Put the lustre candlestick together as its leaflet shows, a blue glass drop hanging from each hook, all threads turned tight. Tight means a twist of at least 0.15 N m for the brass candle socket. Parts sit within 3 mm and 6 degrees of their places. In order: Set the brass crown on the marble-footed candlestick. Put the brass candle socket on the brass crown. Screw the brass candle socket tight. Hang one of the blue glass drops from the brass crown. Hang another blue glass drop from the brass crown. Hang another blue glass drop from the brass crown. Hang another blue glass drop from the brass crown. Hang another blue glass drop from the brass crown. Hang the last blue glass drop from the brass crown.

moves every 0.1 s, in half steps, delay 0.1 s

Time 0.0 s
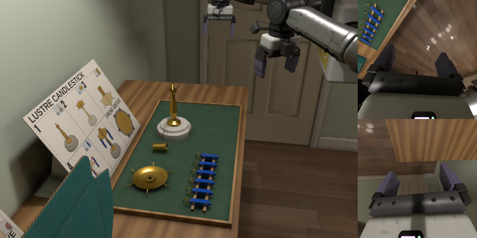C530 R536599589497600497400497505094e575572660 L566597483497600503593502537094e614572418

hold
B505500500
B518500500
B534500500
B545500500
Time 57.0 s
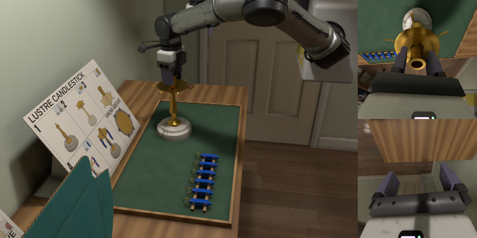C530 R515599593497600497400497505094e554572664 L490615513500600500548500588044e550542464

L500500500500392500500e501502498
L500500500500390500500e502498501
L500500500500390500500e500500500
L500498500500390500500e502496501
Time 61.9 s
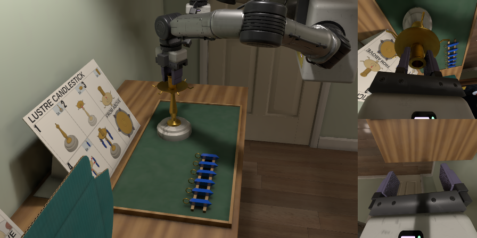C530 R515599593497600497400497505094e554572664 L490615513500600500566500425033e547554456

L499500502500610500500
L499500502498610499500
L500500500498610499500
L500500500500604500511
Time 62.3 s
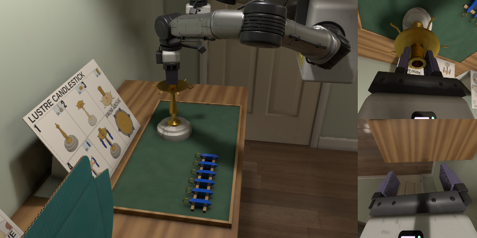C530 R515599593497600497400497505094e554572664 L490615513500600500492500400033e547555456

L500500500500568500500
hold
hold
hold
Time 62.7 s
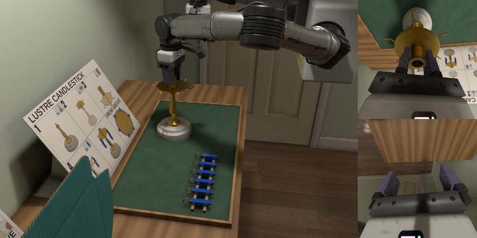C530 R515599593497600497400497505094e554572664 L490615513500600500454500411035e547556456

hold
hold
hold
L500500500500456500500
L500500500500412500500
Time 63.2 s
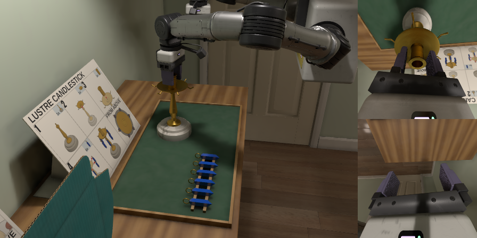C530 R515599593497600497400497505094e554572664 L490615513500600500457500410044e547556456

L500500500500392500500e502486505
L500500500500390500500
L500500500500392500500
L500500500500390500500
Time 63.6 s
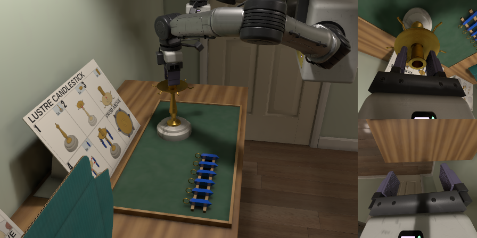C530 R515599593497600497400497505094e554572664 L490615513500600500533500406044e548553457

L500500500502390501500e503484508
L500500500500390500500
L500500500500392500500
L500500500500392500500e504482511
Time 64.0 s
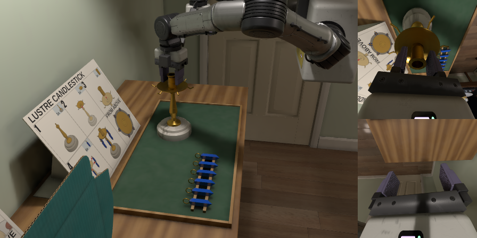C530 R515599593497600497400497505094e554572665 L490615513500600500591500458044e548549459

L500500500500390500500
L502500501500392500500
L499498502499392502500
L500500500500392500500e503482512
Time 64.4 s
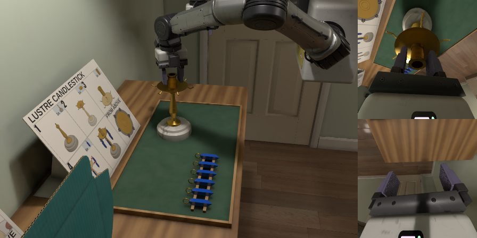C530 R515599593497600497400497505094e554572664 L490615513500600500596500527044e549544462

L500500500500390500500e503496499
L501500498500390500500e500500500
L500500500500390500500e501500498
L500500500500390500500e499498502
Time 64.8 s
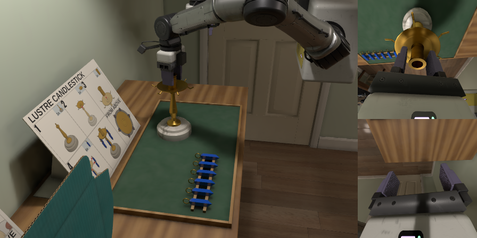C530 R515599593497600497400497505094e554572664 L490615513500600500538500592044e550542464

L500500500500392500500e498502499
L500500500500392500500e499498502
L500500500500392500500e500502500
L500498500500390500500e501498503
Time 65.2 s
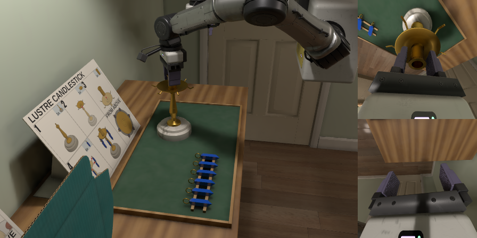C530 R515599593497600497400497505094e554572665 L490615513500600500460500592044e550542464

L500500500500390500500e500502500
L500500500500392500500e497504497
L500502500500392500500e498502499
L500500500500390500500
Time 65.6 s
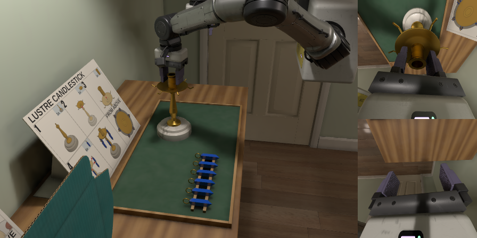C530 R515598593497600497400497505094e554572664 L490615513500600501407500536044e550542464

L500500500500390500500e504478520
L500498500500398500500
L500500500500436500500
hold
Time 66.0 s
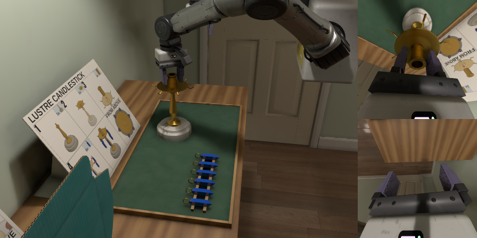C530 R515599593497600497400497505094e554572664 L490615513500600500407500462044e550538467

L500500500500496500500
L500498500500500500460
L500500500500500500460
L500500500500500500460
hold
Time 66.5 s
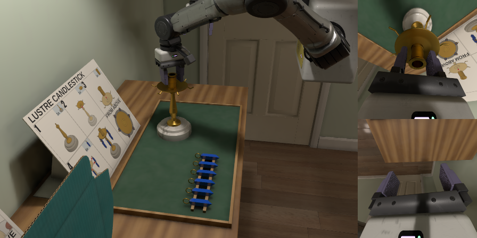C530 R515599593497600497400497505094e554572664 L490615513500600500409500458044e551537468

L500500500500500500463
hold
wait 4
L500500500500504500500
hold
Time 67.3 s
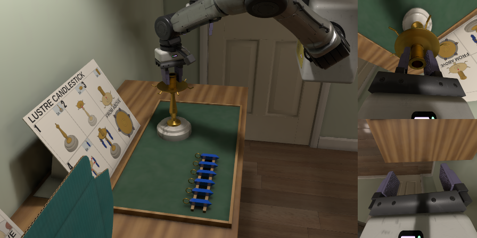C530 R515599593497600497400497505094e554572664 L490615513500600500409500458033e551537468

L500500500500504500500
hold
hold
L500500500500504500511
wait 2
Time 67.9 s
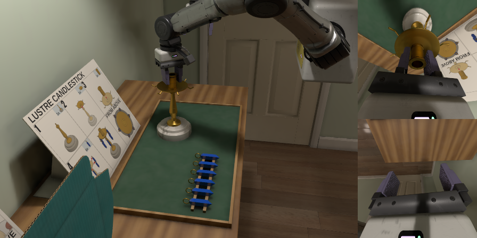C530 R515599593497600497400497505094e554572664 L490615513500600500409500460033e551537468

hold
hold
hold
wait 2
L500480500
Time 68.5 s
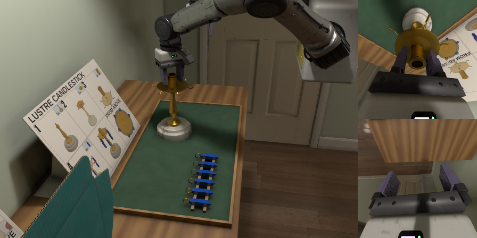C530 R515599593497600497400497505094e554572664 L490615513500600500408500461044e551537468

L500462500e509492495
L500456500
L502462496498502499500
L512474479493512497500
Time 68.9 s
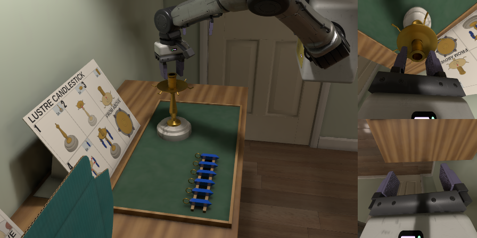C530 R515599593497600497400497505094e554572665 L490610513499600500408500461044e552535467

L522484460487524494486
L530494448485532495500
L531494446484534497500
L529496445484536497500
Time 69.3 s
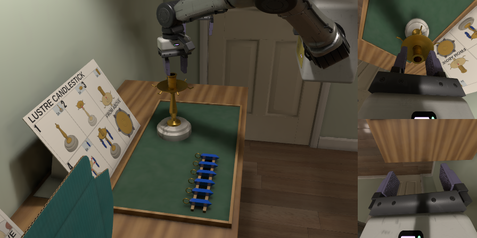C530 R515599593497600497400497505094e554572665 L494605506502600493403500475040e556534464

L526498446484536497500e527508464
L525502450486536498500
L523504453487538501500
L521506457488538501500
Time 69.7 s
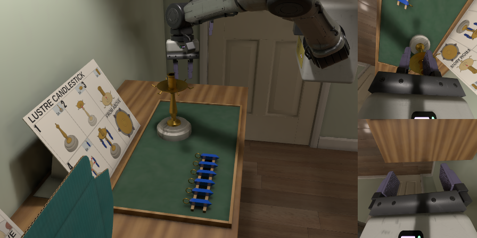C530 R515599593497600497400497505094e554572665 L500604495499598481400500502030e563535456

L521508457490538502500
L521512459491538500500
L518516464493538501500
L517518468495538502500
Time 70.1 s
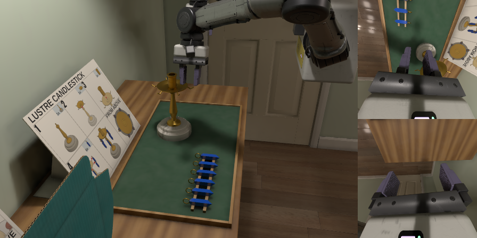C530 R515599593497600497400497505094e554572664 L505606485492597475404500530030e569538448

L517520468495538502500
L515524472497540503500
L514528473497540501500
L512530477500538500500
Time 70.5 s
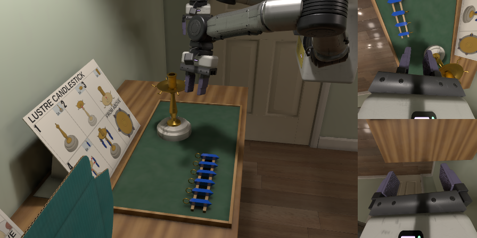C530 R515599593497600497400497505094e554572664 L508610479483595476417500556030e576544439

L510532478501538498500e525556459
L509534480501540498500
L509538484502540496500
L510540487502538495500
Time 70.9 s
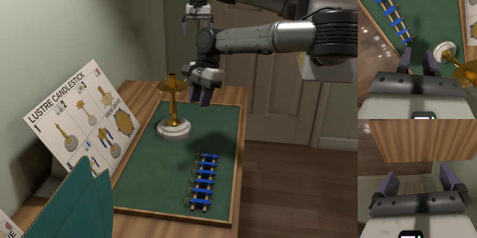C530 R515599593497600497400497505094e554572665 L510617474477596482437500577030e582556431

L509542489503538493500
L507544490503538493500
L507546490504538491500
L506548492505538489500
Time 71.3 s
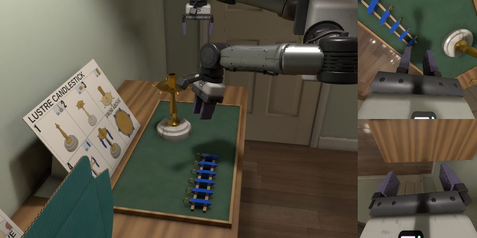C530 R515599593497600497400497505094e554572665 L512626472478597490461500592030e585567426

L507550494503538488500
L506552496501536487500
L506552496502536486500
L506552496500536485500
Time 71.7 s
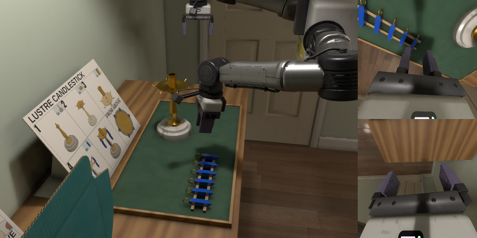C530 R515599593497600497400497505094e554572665 L514637470485599498488500599030e585574424

L503552497500534485500
L503550499498532484500
L502542501498526486500
L502526501500516491500
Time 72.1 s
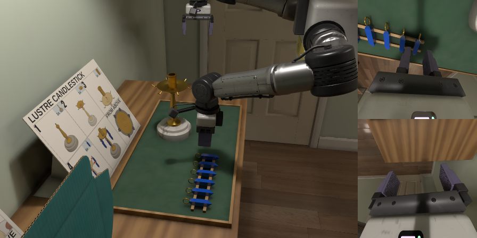C530 R515599593497600497400497505094e554572665 L515648470496600500514500599030e579571427

hold
hold
hold
L512512499
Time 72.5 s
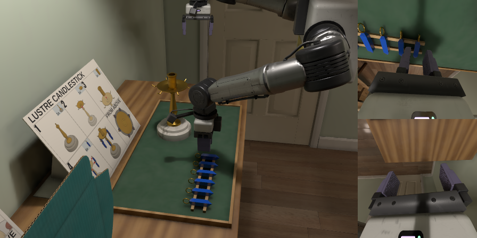C530 R515599593497600497400497505094e554572665 L515651470500600500521499598030e576570429

L521526496
L522540495
L515546496
L507536499
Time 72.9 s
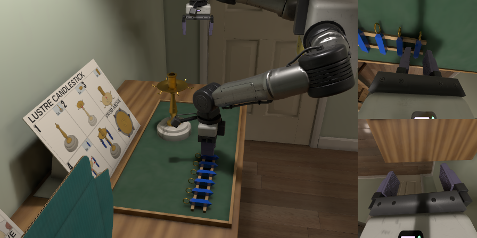C530 R515599593497600497400497505094e554572665 L518656469500600500521499598030e578573427

L502522501
hold
hold
hold
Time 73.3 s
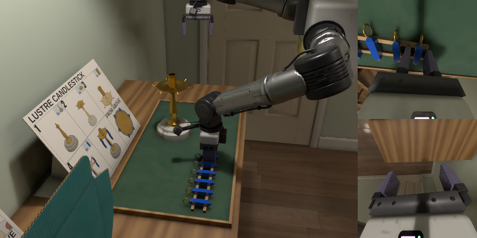C530 R515599593497600497400497505094e554572665 L519662469500600500521500598030e576574428

L500500500500500500470
hold
hold
hold
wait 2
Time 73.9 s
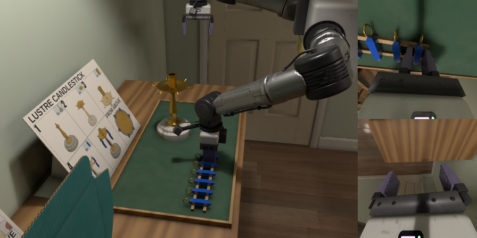C530 R515599593497600497400497505094e554572665 L519662469500600500521500598020e576574428

hold
hold
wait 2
L501480498
L498458499499500502500
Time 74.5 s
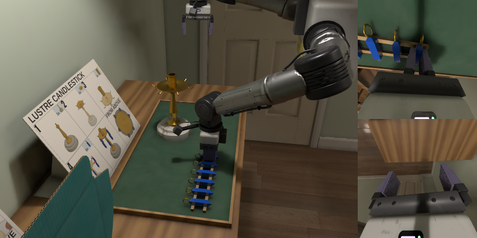C530 R515599593497600497400497505094e554572665 L519662469500600500521500598012e576574428

L494450499502506510500e539526480
L488454501505514518500e551546475
L480458506506518525500e544528480
L468458508508522530500e525490494
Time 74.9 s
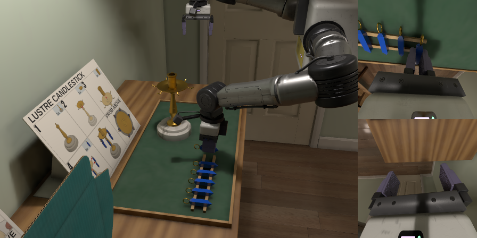C530 R515599593497600497400497505094e554572665 L518652469493600502525499597012e584579424

L460460506510524531500
L457466507511524529500
L456472511514522528500
L454476514516522529500
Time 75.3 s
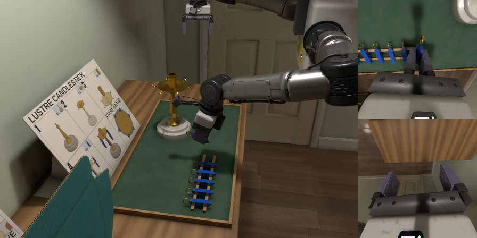C530 R515599593497600497400497505094e554572665 L511645470475596510539500592012e588576423

L452476514516524529500
L452478514516524527500
L451480515519524526500
L451482517520524524500
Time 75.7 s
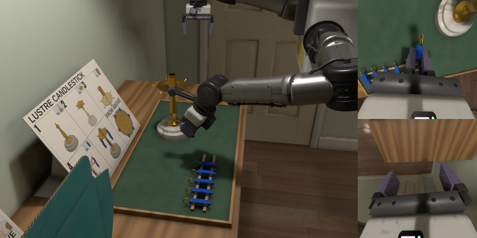C530 R515599593497600497400497505094e554572665 L500639473458586528556500583012e589580422

L452484518520524524500
L454484519522524525500
L454486519522524523500
L453486521523524521500
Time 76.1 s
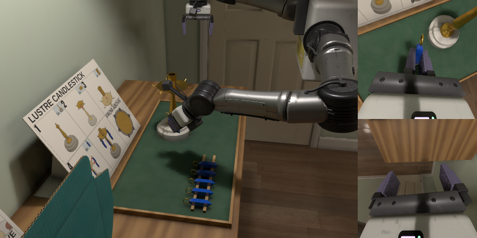C530 R515599593497600497400497505094e554572665 L491636477451574546568500573012e587593422

L456486524524526520500
L456488524524526520500
L459488523525524518500
L461490524526524516500
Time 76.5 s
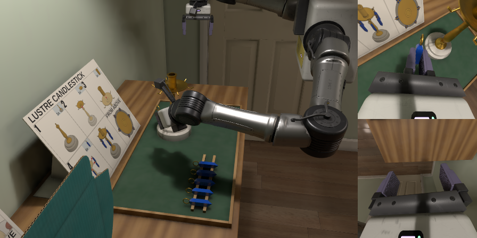C530 R515599593497600497400497505094e554572665 L481633482452555569582500557012e581615428

L462490527525526513500
L461490528526526511500
L463490529526526511500
L466492531528528510500
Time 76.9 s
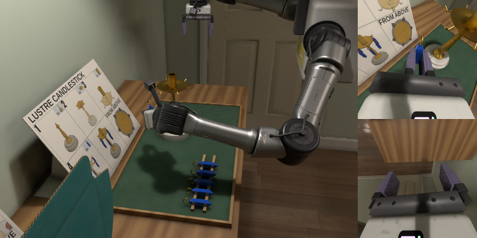C530 R515599593497600497400497505094e554572665 L472630487462536586591499540012e570628439

L469492534527528508500
L472492538525528507500
L475492541524530504500
L479494547524532504500
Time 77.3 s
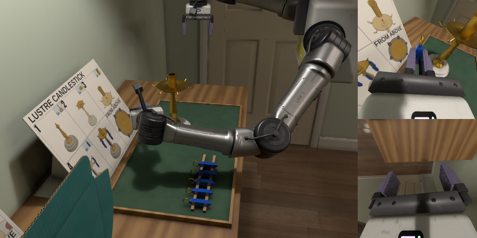C530 R515599593497600497400497505094e554572665 L466629493477518596597499523012e556633453

L487496558522534501500
L497496565517534501500
L512498571509532500500
L523500572503528499500
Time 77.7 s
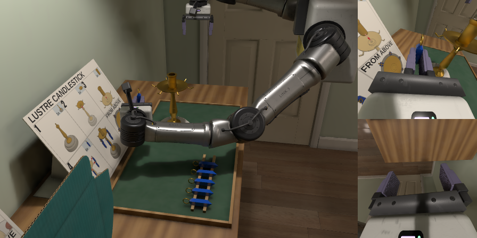C530 R515599593497600497400497505094e554572665 L463627506504499600600500496012e542631469

L523502556498520499500
L519500537496512500500
L511500516
hold
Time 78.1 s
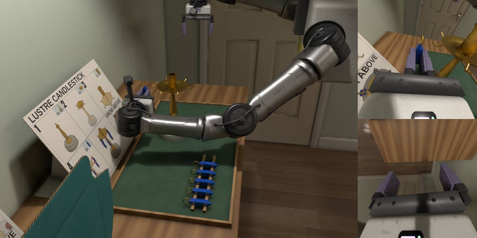C530 R515599593497600497400497505094e554572665 L467627518519499598598500481012e540632474

hold
L500500500
L502500501
L514504498
L527508494
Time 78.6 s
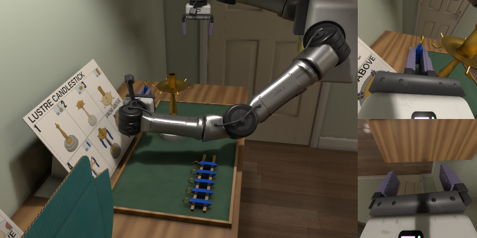C530 R515599593497600497400497505094e554572665 L468627519520500598598500480012e540632474

L529510493
L524510495
L517510497
L514510498
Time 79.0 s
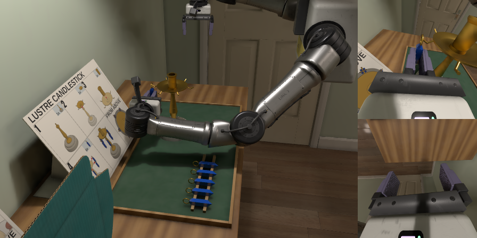C530 R515599593497600497400497505094e554572665 L473629517520500598598500480012e545637470

L510508498
L505506498
hold
hold
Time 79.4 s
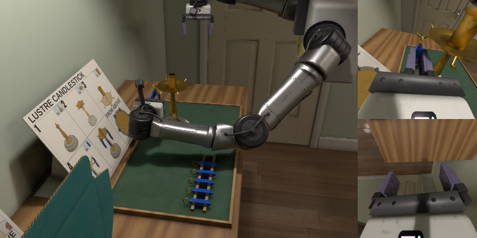C530 R515599593497600497400497505094e554572665 L475631517520500598598500480012e547638468

hold
L500500500500500500512
hold
hold
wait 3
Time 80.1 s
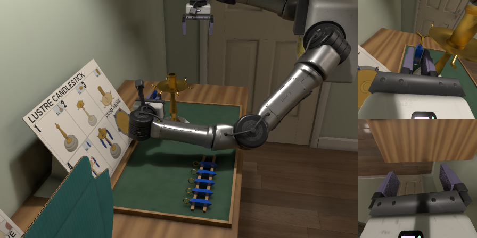C530 R515599593497600497400497505094e554572665 L475631517520500598598500480024e548638468

hold
hold
L497500483
L491500465
L482500448495494502500
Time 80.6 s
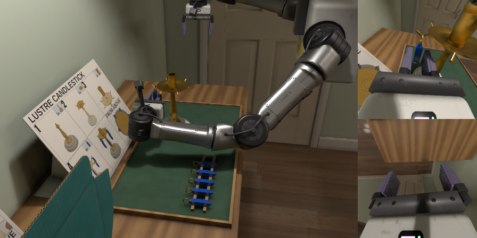C530 R515599593497600497400497505094e554572665 L475631515520500598598500480024e547638468

L475500438488486501506
L475500429481478503500
L480502423477472503500
L489500427475470502500
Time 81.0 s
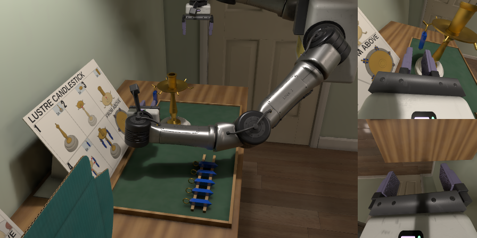C530 R515599593497600497400497505094e554572665 L470631501508510599600500492024e547633463

L497502437474470499500
L504502447472472498500
L511502452471472496500
L515500456472472494500
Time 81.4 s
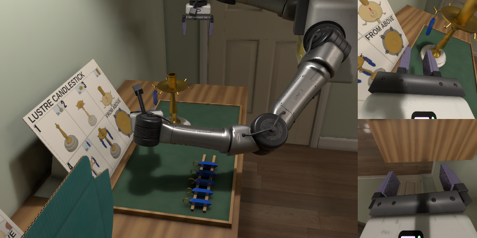C530 R515599593497600497400497505094e554572665 L470632488487529595599500513030e555629451

L519500458474472495500
L522502461475472493500
L524502465474472490500
L526502466474472490500e552462453
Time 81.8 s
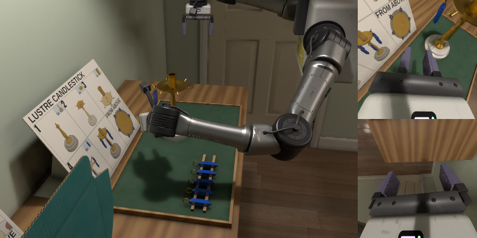C530 R515599593497600497400497505094e554572665 L474632480471548583594499534030e567624439

L530502467474472489500
L531504470475474487500
L533504471475474487500
L534504474476472485500
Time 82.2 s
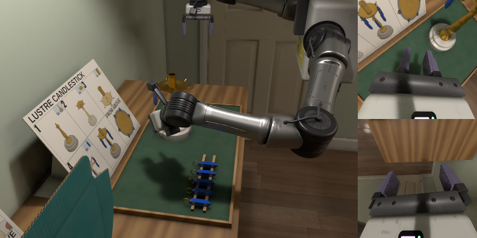C530 R515599593497600497400497505094e554572665 L480633473461565565585500552030e577614430

L537506475477472483500
L539508476478474481500
L541506477479474479500
L540508479479472479500
